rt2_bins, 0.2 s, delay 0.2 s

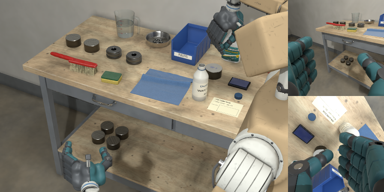R 398 -721 291, 13 3 -99, 67 73 11, 11, tips 0 -20 180, 43 17 184, 14 17 184, -14 17 184, -43 17 184. L 649 26 136, 62 -78 -9, -78 -62 -5, 99, tips 0 64 181, 43 -61 184, 14 -61 184, -14 -61 184, -43 -61 184. Camera -81 918 1244, 38 -71 -60, -88 -47 -1

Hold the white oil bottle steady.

0 136 134 124 128 128 128 224 128 124 128 128 132 128 128 132 128 128 132 128 128 132 128 128 128 128 128 128 128 93 128 128 128 128 128 128 128 128 128 128 128 128 128 128 128
